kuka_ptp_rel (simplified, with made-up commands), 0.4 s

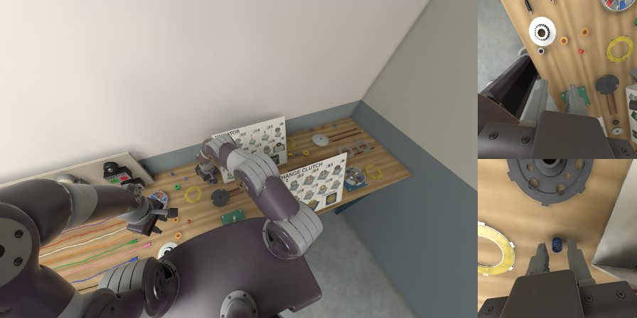R joints -20 66 31 53 0 30 0, 496 -31 880, 0 0 -100, 35 -94 0, 30. L joints -4 -17 31 140 0 26 62, 237 179 1158, -1 0 -100, 85 -53 -1, 29. Torso joints 890. Base. Camera 10 -23 1755, 54 -20 -82, -34 -94 0

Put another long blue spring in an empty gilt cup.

R: PTP_REL {A1 -0.11, A2 0.67, A3 -0.21, A4 -0.50, A5 -0.01, A6 0.09, A7 0.11}
